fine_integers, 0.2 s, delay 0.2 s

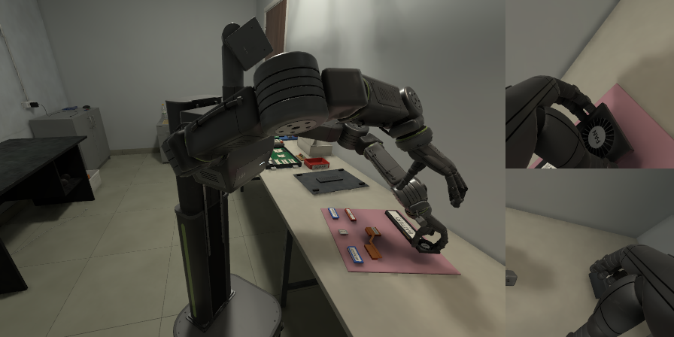R 568 24 318, 0 0 -100, 100 0 0, 81, tips 13 -10 103, 18 89 104, 3 90 105, -11 90 102, -24 88 86. L 644 204 66, 0 0 -100, -89 -45 0, 55, tips 13 -3 105, 20 -71 105, 5 -70 105, -8 -34 50, -18 -33 45. Base. Camera 478 -562 572, -49 77 -41, 84 54 1
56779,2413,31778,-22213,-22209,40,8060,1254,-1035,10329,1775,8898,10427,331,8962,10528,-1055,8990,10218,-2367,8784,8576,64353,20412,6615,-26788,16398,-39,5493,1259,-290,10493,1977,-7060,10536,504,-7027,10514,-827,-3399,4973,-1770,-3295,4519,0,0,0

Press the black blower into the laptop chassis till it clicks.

56783,2416,31797,-22220,-22213,48,8060,1252,-1034,10329,1776,8898,10428,330,8961,10529,-1056,8989,10218,-2367,8783,8577,64408,20417,7394,-26793,16412,-3,4033,1284,-2251,10388,1893,-6296,10557,451,-5858,10306,-817,-3495,4785,-1788,-3396,4331,13,-14,-6
